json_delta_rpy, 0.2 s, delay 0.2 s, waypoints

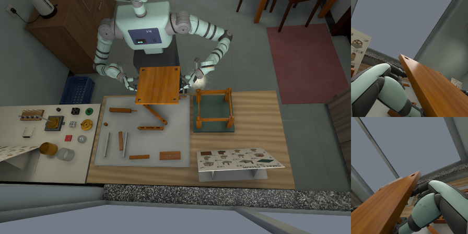R 388 -27 1091, 0 98 -21, 100 0 0, 57, tips 13 -10 103, 13 82 106, 5 37 62. L 388 210 1090, 0 -98 -20, -100 0 0, 57, tips 15 6 103, 13 -91 103, 5 -37 63. Base. Camera 971 319 2007, -37 -12 -92, -3 99 -12

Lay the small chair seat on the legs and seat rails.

{"right": {"position": {"x": -0.3, "y": -1.3, "z": -0.3}, "rotation": {"roll": -0.5, "pitch": -0.3, "yaw": 0.2}, "thumb": {"thumb_x": 0.3, "thumb_y": 0.5, "thumb_z": 0.4}, "index": {"index_x": 1.2, "index_y": -1.2, "index_z": 0.3}, "middle": {"middle_x": 0.0, "middle_y": 0.0, "middle_z": -0.1}}, "left": {"position": {"x": 0.2, "y": -2.7, "z": 0.0}, "rotation": {"roll": 0.2, "pitch": -0.2, "yaw": 0.0}, "grip": 0.71, "thumb": {"thumb_x": 1.8, "thumb_y": 0.1, "thumb_z": 0.0}, "index": {"index_x": 0.8, "index_y": -3.3, "index_z": -2.4}, "middle": {"middle_x": 0.0, "middle_y": 0.0, "middle_z": -0.1}}, "base": {"forward": -1.0, "left": 6.1, "turn_left": 0.0}}
